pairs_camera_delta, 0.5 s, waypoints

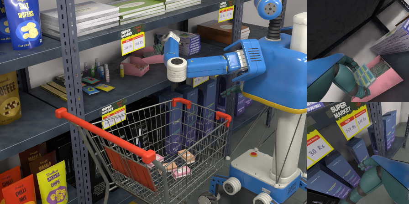R 432 -39 2549, -86 49 16, 11 -13 99, 96, tips 15 -12 123, 21 106 124, 4 106 125. L 38 -323 2453, -21 55 81, 34 82 -46, 61, tips 15 -6 125, 21 -83 126, 4 -82 125. Base. Camera 1728, -1 -90 -43

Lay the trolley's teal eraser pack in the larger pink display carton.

R: position x=+0 y=+0 z=+0 | L: position x=-39 y=-22 z=+83 rotation rx=-4.7 ry=+1.7 rz=-0.9 grip=-15 thumb thumb_x=+0 thumb_y=-16 thumb_z=-1 index index_x=+0 index_y=+9 index_z=-1 middle middle_x=+0 middle_y=+5 middle_z=-1 | base forward=+0 left=+0 turn_left=+0.0
